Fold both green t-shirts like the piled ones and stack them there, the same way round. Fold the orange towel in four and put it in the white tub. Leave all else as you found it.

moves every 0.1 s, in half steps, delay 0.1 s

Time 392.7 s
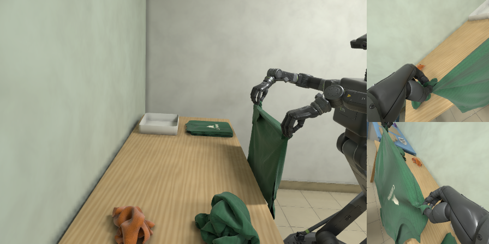C516 R620587661483598487422479441000t518546622i524560625m504561626r487554622l472556609e712557722 L613587519479598503597521487000t517454621i516441625m504442625r488448622l472446610e698548454

B501500500
B507500500
B516500500
B527500500
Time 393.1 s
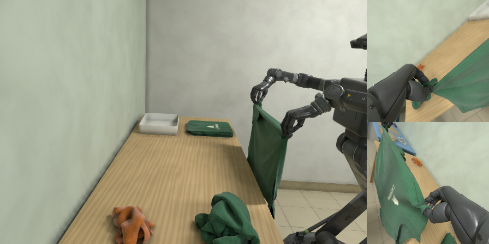C516 R619586661483598487422479441000t518546622i524560625m504561626r487554622l472556609e711557722 L612586519479598503597521487000t517454621i516441625m504442625r488448622l472446610e697548454

B537501500
B546501500
B552500500
B557500500
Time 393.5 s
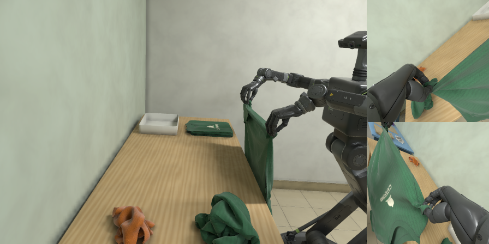C516 R601587662483598487422479441000t518546622i524560625m504561626r487554622l472556609e695558723 L594587520479598503597521487000t517454621i516441625m504442625r488448622l472446610e681548454

B559501500
B559501500
B558500500
B555500500
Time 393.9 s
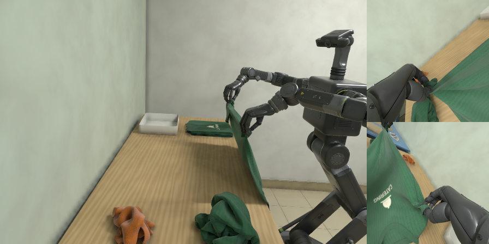C516 R575587663484598487422479441000t518546622i524560625m504561626r487554622l472556609e670557724 L568587521479598503597521487000t517454621i516441625m504442625r488448622l472446610e656548455

B551500500
B544500500
B535500500
B526501500
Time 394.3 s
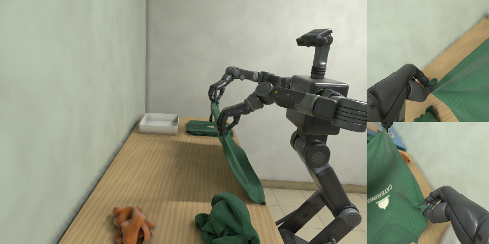C516 R553587664484598487422479441000t518546622i524560625m504561626r487554622l472556609e647557725 L546587522480598503597520487000t517454621i516441625m504442625r488448622l472446610e634548456

B515501500
hold
hold
hold
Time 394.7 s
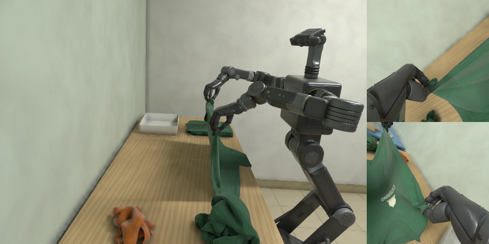C516 R548587664484598487422479441000t518546622i524560625m504561626r487554622l472556609e640557725 L541587522480598503597521487000t517454621i516441625m504442625r488448622l472446610e627548456

hold
hold
hold
hold
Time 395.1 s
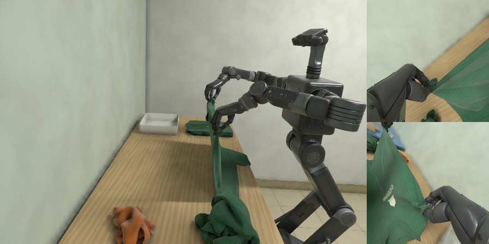C516 R549587664483598487422479441000t518546622i524560625m504561626r487554622l472556609e640557725 L542586522479598503597521487000t517454621i516441625m504442625r488448622l472446610e627548456

hold
hold
R502498501 L502498501
hold
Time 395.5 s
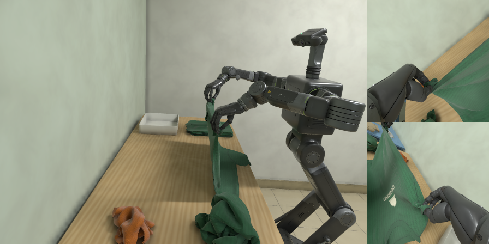C516 R548587664483598487422479441000t518546622i524560625m504561626r487554622l472556609e640557725 L541587522479598503597521487000t517454621i516441625m504442625r488448622l472446610e626548456

R489514500 L487514500
R471534503500502500500 L472534501
R461548503500504500500 L461550501
R456554504 L458554500
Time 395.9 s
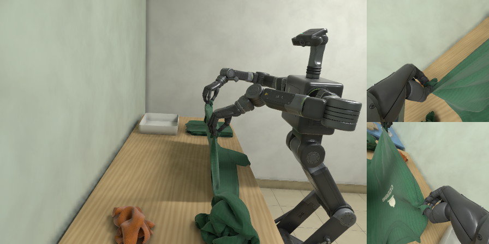C516 R545591664483598487421479442000t518546622i524560625m504561626r487554622l472556609e638558725 L538591522479598503597521487000t517454621i516441625m504442625r488448622l472446610e624548457

R456554504502504501500 L458554500
R458552504 L458552500
R460550505500504500500 L460552501
R460552505 L461552501
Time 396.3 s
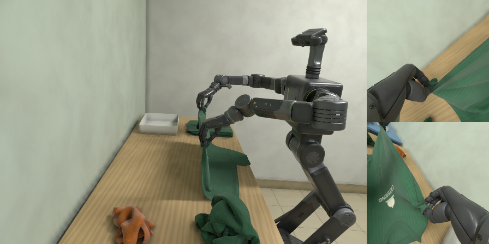C516 R536602664483598488420479443000t518546622i524560625m504561626r487554622l472556609e632562722 L529602523480598503597521487000t517454621i516441625m504442625r488448622l472446610e617550460

R460552505500504500500 L460552501e464508519
R460552505 L460550499e466508518
R460552505501504503500 L460550499e462512523
R460552505501504503500 L461552501e463516521
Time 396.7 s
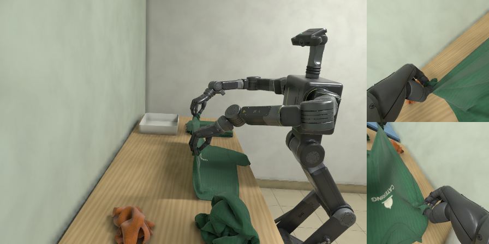C516 R527612665483598488419480445000t518546622i524560625m504561626r487554622l472556609e625565719 L520612523480598503597521487000t517454621i516441625m504442625r488448622l472446610e610551464

R460552505502504501500 L461554501m500511495e465518526
R460550505500504500500 L462550499
R463552504 L462552499
R462552506501504503500e466520475 L462552499i504523490
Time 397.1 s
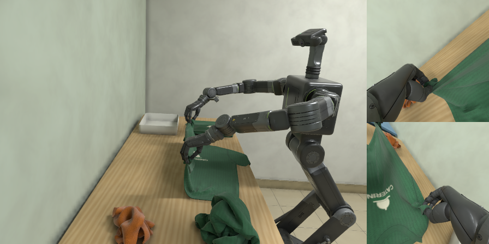C516 R518623666483598488418479447000t518546622i524560625m504561626r487554622l472556609e618570715 L511623524480598503597521487000t517454621i516441625m503443625r488448622l472446610e602555469

R464548506501504503500 L464548500t503473484
R466544505499504502500 L466544499499500502500
R469542504499504502500 L470542500
R471542505501504503500 L471542498499500504500
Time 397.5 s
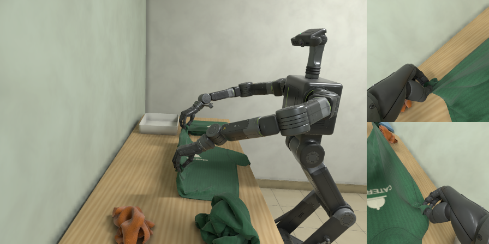C516 R510633666482598488417479449000t518546622i524560625m504561626r487554622l472556609e611575710 L503633524479598503597521487000t517454621i516441625m503443625r488448622l472446610e596560474

R471542505501504503500 L471542498
R471544505499506504500 L471544498501500503500
R471542505 L470542500501500503500
R471542505499504502500 L471542498e478526533
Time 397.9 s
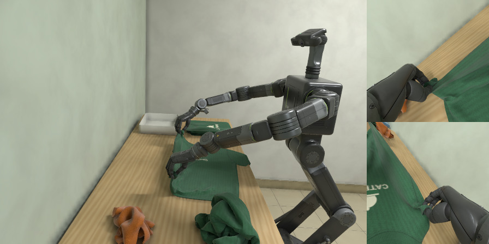C516 R504642666480597488416477451000t518546622i524560625m504561626r487554622l472556609e606581704 L497642525478597503597522487000t517454621i516441625m503443625r488448622l472446610e591566480

R469542504501504503500 L471542498499500504500e477526536
R469542504501504503500 L471542498
R471542505501504503500 L473542499499500502500
R471542505499506504500 L473542499501500503500
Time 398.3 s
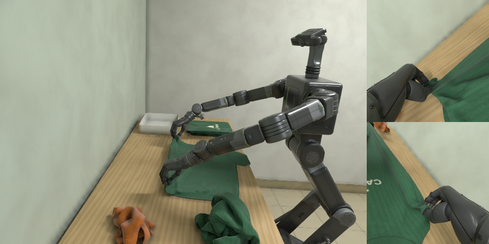C516 R497650667479597488415476453000t518546622i524560625m504561626r487554622l472556609e601587696 L490650525476597503596524486000t517454621i516441625m503443625r488448622l472446610e587571487

R471542505 L471542498
R471540505499504502500 L471542498499500502500
R482528504 L479530499
R495514502
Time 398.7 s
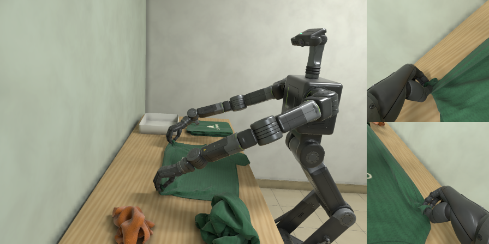C516 R490659667478597488414474455000t517547621i524560625m504559625r487554622l472556609e594593682 L483659525475597504596525487000t517454621i516441625m503443625r488448622l472446610e582577496

Rt503528484 L503500497499500502500
hold
R504496501502502501500 L504500499
Rm501489495r500499500l501499500
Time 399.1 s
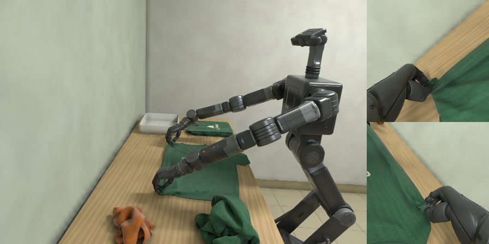C516 R490660667477597488414474456000t518547621i524560625m504559625r487554622l472556609e592593678 L483660525474597504596526487000t517454621i516441625m503443625r488448622l472446610e582579498

hold
hold
Rt502525486i496480492m501490496 Lt502476487i504522491m502509496
R501496503t500511495i496488496m500495498r500503500l500503500 L503500499t500489496i504515495m501504498r500496500l500497500
Rt498492501i497498499m500501499r500507500l500506500 Lt498507502i503503499m501498500r500492500l500495499
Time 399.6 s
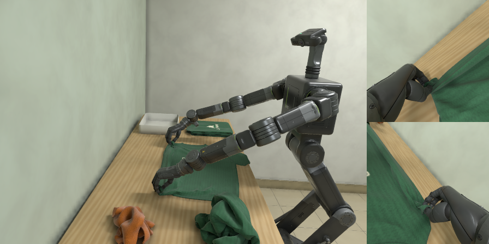C516 R489660667477597488414474456000t518547622i524560625m504559625r487553622l473556609e593593679 L482660525474597504596526487000t517454621i516441625m503443625r488448622l472446610e582579499

R500494500t497487503i497499500m500501500 L503498499t497512503i502500500m500498500l500493500
Rt498480503i498505500m500507500r500509500l500507500 L501496498t495519503i502494499m500492500r500489500l500490500
Rt499489502i499502500m500503501r500503500l500504500 Lt495513502i502497500m500497500r500497500l500496500
R501496498t500491500i500507500m500507500r500507500l500508500 L501496503t497515501i501493500m500494500r500494500l501493500
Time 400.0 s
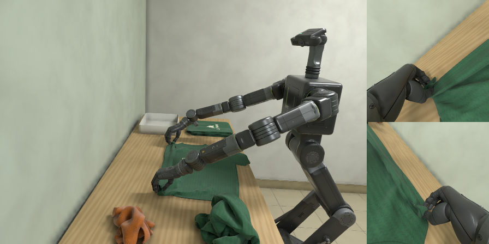C516 R489660668477597489414474456010t515535624i521560625m504561625r487561622l473562609e592593678 L482660525475597504596526487009t516464624i520440625m504440625r488440622l472439609e581578499

Rt500499500i500501500m500501500r500502500l500503500 Lt499504500i500498500m500498500r500498500l501497500
R501494498t500495500i500507500m500506500r500507500l500507500 L501498503t500507500i500493500m500493500r500492500l500492500
R503492499t500498500i500502500m500502500r500502500l500502500 L502494501t501502500i500498500m500497500r500497500l500497500
R504478499t500493500i500507500m500507500r500507500l500507500 L504478499t501508500i500493500m500493500r500493500l500493500
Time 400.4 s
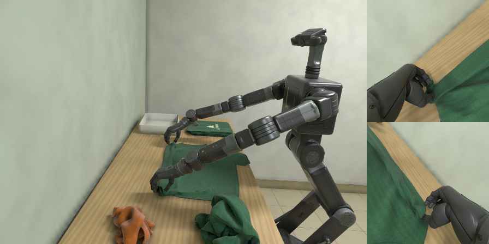C516 R488660668477597489414474456023t515528625i521566626m504566625r487566622l473568610e591593677 L482660525475597504596526487026t514475624i521434625m504434625r488434622l473432609e581578500

R508462501t500499500i500501500m500501500r500501500l500501500 L509462499t501503500i500498500m500498500r500498500l500497500
R512452502t500494500i500506500m500506500r500506500l500506500 L513454500t500506500i500492500m500493500r500493500l500492500
R513452500t500498500i500501500m500501500r500501500l500502500 L513454498t500499500i500497500m500497500r500497500l500497500
R513454500t500493500i500507500m500507500r500507500l500507500e512474538 L511456498t500505500i500492500m500492500r500492500l500493500
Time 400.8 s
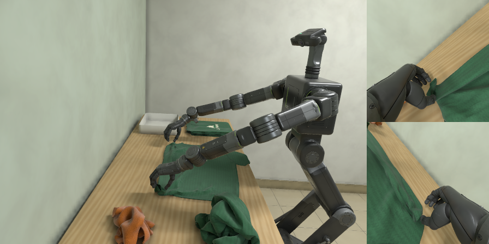C516 R489654668477597489414475456032t515523624i521571625m504571625r487571622l473573610e594591684 L482654525474597504596526487037t515481624i521429625m504429625r487428622l472426609e582574496

R511458500t500490500i500509500m500509500r500509500l500509500e508474530 L509458499t500507500i500492500m500492500r500492500l500493500
R506472500i500509500r500509500e505484517 L507474498t500507500
R504488499e501496504 Ll500496500
Re498500499 L504498501
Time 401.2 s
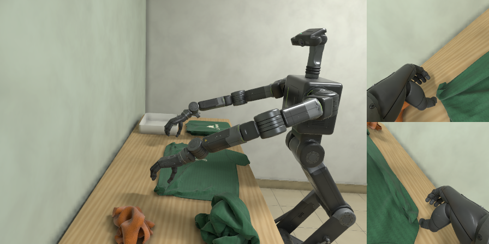C516 R491646668477597489414474456051t515514625i521580626m504580625r487580622l473583610e597586691 L484646524474597504596526487053t515487624i521419625m504419625r487419622l472417609e583569492

L502496501
hold
L504496499
R523490500501506498500i500501500m500501500r500501500l500501500 L522492499499498497500t500501500m500499500r500499500l500499500e506486489
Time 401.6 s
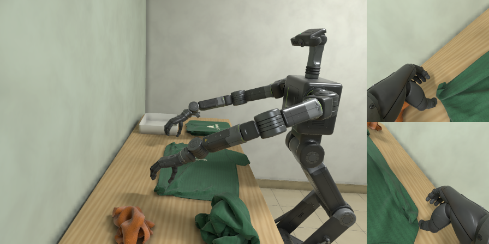C516 R491646668477597489414474456055t515512624i521582626m504582625r487582622l473584610e597586691 L484646524475597504596526486055t515488624i521418625m504418625r487418622l472416609e583568491

R554482498502514494500 L546486497498498493500
R575480499503520491500t500499500i500501500m500501500l500502500 L563480497499498491500i500499500
R580480496501520490500l500500499 L567480496499498491500
R579480494501520490500t500499500i500501500m500501500r500501500l500501500 L565480495500498489500t500501500i500498500m500499500r500499500l500499500
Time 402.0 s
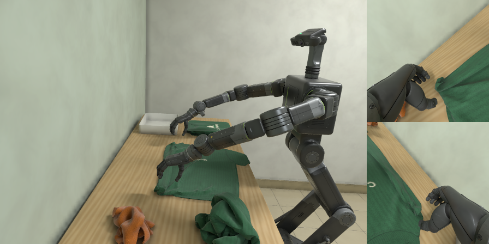C516 R502643668481598493409479465056t515511624i521583626m504583625r487583622l472585610e603579702 L493643524479598502597521488056t515489624i521418625m504418625r487417622l472415609e587565485

R577482493502522488500 L563480497500498489500i500499500l501500500
R574482494502522488500t500498500i500502500m500502500r500502500l500502500 L563482497500498487500t500502500i500498500m500498500r500498500l500499500
R575480497501522490500i500501500 L565482497498498489500i500499500e524474473
R575488497503520492500e538490526 L563490497499498491500e524480474
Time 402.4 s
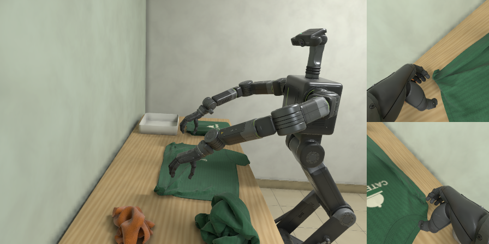C516 R518640667487599497403487479059t515510624i521584626m504584625r487584622l472586609e612573711 L507639523487599502598514489059t515490624i521416625m504416625r487416622l472414609e593560477

R573502498503518492500 L560502498500500494500
R567510496500516494500 L556512496500500494500
R568516494499514496500 L556518496500502494500
R570516495499514496500 L556516498499502496500
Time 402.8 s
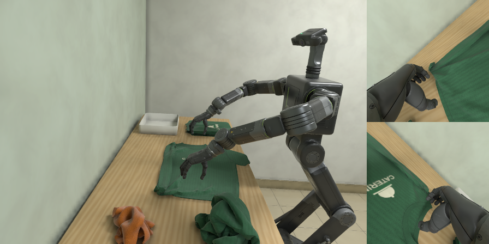C516 R533641667491600499401491492060t515509624i521584626m504585625r487585622l472587609e620572716 L519641522491600501599509490060t515491624i521416625m504416625r487415622l472413609e599558472

R569514497499514496500 L556514498499500496500
R569514497500514494500 L558514499499500496500
R569516497500514494500 L556514496499502496500
R569516497499514496500 L556514496499502496500e525502483
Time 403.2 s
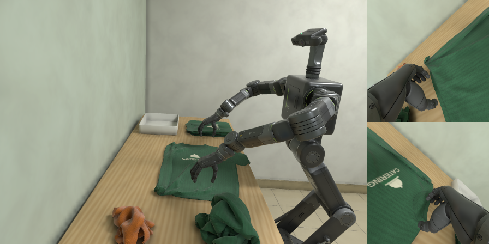C516 R547644666494600500400494502060t515509624i521584626m504585625r487585622l472587609e628574719 L531644522494600500599506489060t515491624i521416625m504416625r487415622l472413609e605560467

R569514497499512496500 L556514496499502496500e522500486
R552510497501510496500 L543510498499500496500
R526506498
L504500501
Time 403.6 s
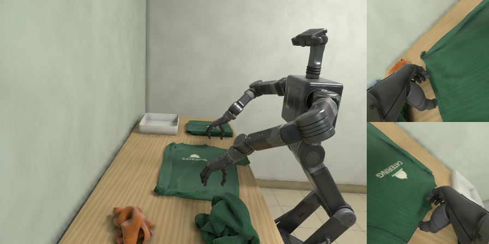C516 R560647665497600501401497510060t515509624i521584626m504585625r487585622l472587609e633574721 L541647521497600500599503488060t515491624i521416625m504416625r487415622l472413609e609561464

hold
L500500500
hold
hold
R501498498 L501500498
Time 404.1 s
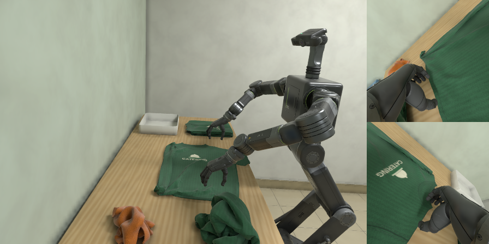C516 R560647665497600501401497510060t515509624i521584626m504585625r487585622l472587609e633574721 L541647521497600500599503488060t515491624i521416625m504416625r487415622l472413609e610561464

L501500496
R501498498
hold
hold
hold
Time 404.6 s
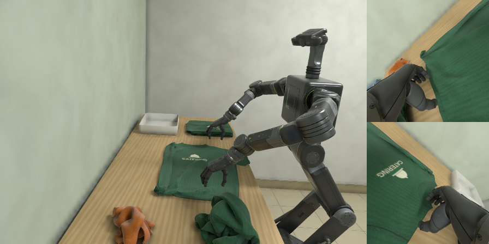C516 R560647665497600501401497510060t515509624i521584626m504585625r487585622l472587609e633575721 L541647521497600500599503488060t515491624i521416625m504416625r487415622l472413609e610561464

R500504500 L500504500e510524495
R500518500e511540500 L499518502e523564489
R503534499e522574497 L502536501e532596488
R504546499e525588496 L503546499e530604492
